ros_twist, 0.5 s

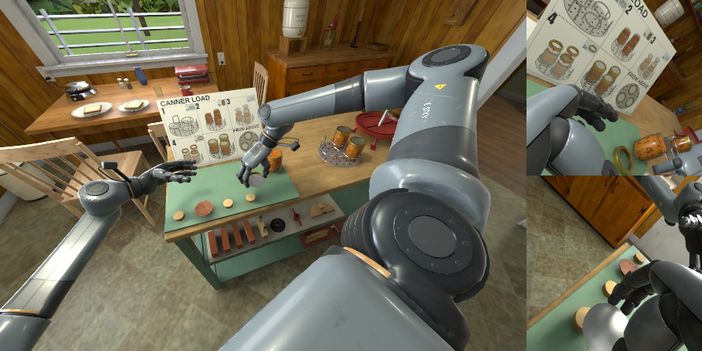R 479 -288 94, 0 1 -100, 11 99 1, 61, tips 17 7 124, 27 85 125, 6 85 124, -13 40 64. L 576 -99 166, -47 -87 -12, -85 42 31, 88, tips 17 6 124, 28 -99 125, 6 -99 125, -17 -99 121. Base. Head -37 46. Camera 114 -48 563, 55 -42 -72, -60 -80 0

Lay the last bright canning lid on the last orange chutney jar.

right_twist: {linear: {x: 0.090, y: -0.196, z: 0.096}, angular: {x: 0.00, y: 0.00, z: 0.00}}
right_gripper: {position: 0.059}
right_thumb: {thumb_x: 0.000, thumb_y: 0.000, thumb_z: 0.000}
right_index: {index_x: 0.000, index_y: 0.000, index_z: 0.000}
right_middle: {middle_x: 0.000, middle_y: 0.000, middle_z: 0.000}
right_ring: {ring_x: 0.000, ring_y: 0.000, ring_z: 0.000}
left_twist: {linear: {x: 0.000, y: 0.000, z: 0.000}, angular: {x: 0.00, y: 0.00, z: 0.00}}
left_gripper: {position: 0.088}
left_thumb: {thumb_x: 0.000, thumb_y: 0.000, thumb_z: 0.000}
left_index: {index_x: 0.000, index_y: 0.000, index_z: 0.000}
left_middle: {middle_x: 0.000, middle_y: 0.000, middle_z: 0.000}
left_ring: {ring_x: 0.000, ring_y: 0.000, ring_z: 0.000}
cmd_vel: {linear: {x: 0.000, y: 0.000}, angular: {z: 0.000}}
head: {pan: 0.00, tilt: 0.00}
